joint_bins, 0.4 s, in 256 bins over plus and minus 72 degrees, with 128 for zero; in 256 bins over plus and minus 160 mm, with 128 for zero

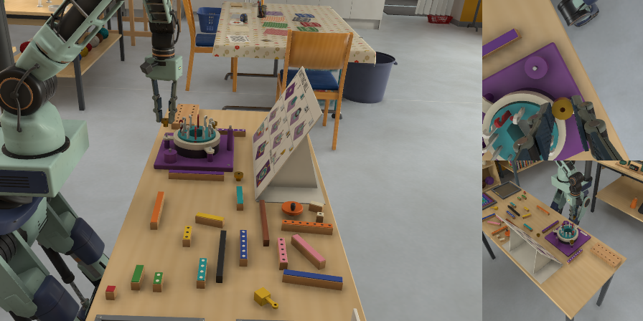R joints 1 40 68 117 -46 56 -166, 285 330 142, 0 -1 -100, -98 21 0, 26. Torso joints 357. Base. Camera 497 -1003 686, 2 89 -46, 100 0 4

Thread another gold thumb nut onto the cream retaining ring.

128 158 147 122 101 150 119 33 127 128 128 128
